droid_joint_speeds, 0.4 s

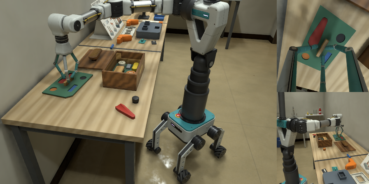R joints 96 28 -89 61 89 -90 -95, 767 -244 39, 0 0 -100, -62 78 0, 35, tips 0 -27 199, 14 7 194, -25 15 200. Torso joints 252. Base. Camera 1061 794 633, -49 -68 -55, -82 58 2

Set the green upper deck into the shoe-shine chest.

[0.04, 0.01, 0.02, 0.03, 0.01, -0.04, 0.02, 0.63, 0.000, -0.012, 0.000, 0.038, 0.023, 0.002, -0.008, 0.005, 0.000, 0.000, -0.001, 0.000, 0.000]
